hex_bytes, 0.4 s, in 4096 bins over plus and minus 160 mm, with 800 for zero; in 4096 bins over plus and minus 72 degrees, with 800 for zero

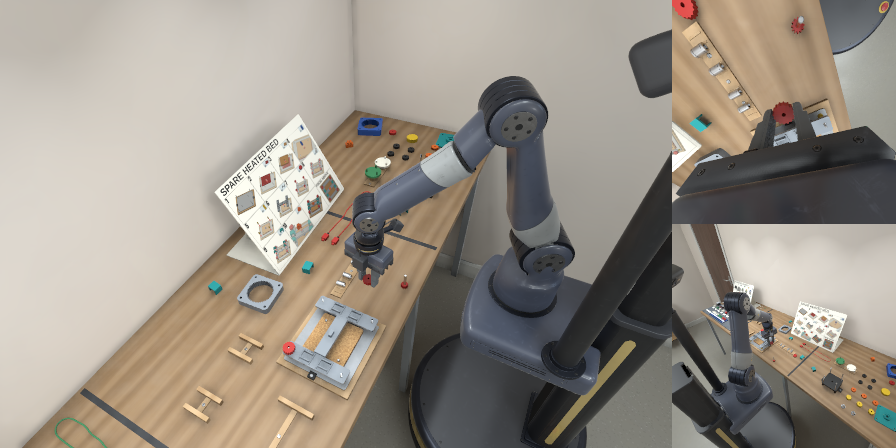R 32 835 659, -1 100 0, 78 1 -62, 28. Base. Camera 1753, -4 70 72, 100 6 0

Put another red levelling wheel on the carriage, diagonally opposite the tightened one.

6C19007F97F97FE343FCC800800800
